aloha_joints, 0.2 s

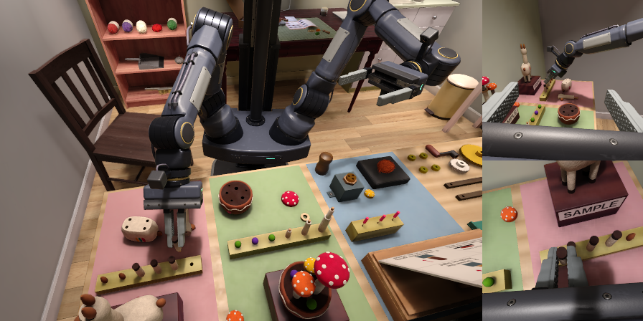R joints -44 40 -60 82 32 34 154, 654 -202 106, 66 3 -75, 5 -100 0, 10. L joints -1 -9 -20 102 65 83 73, 391 199 315, 38 -92 -7, -92 -37 -13, 110. Torso joints 274. Base. Camera 881 -75 591, -69 1 -73, -1 100 2
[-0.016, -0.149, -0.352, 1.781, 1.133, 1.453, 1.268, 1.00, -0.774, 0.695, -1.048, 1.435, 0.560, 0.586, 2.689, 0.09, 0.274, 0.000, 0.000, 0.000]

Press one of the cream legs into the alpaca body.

[-0.016, -0.149, -0.351, 1.781, 1.133, 1.452, 1.268, 1.00, -0.793, 0.594, -1.110, 1.504, 0.520, 0.596, 2.654, 0.00, 0.274, 0.000, 0.000, 0.000]
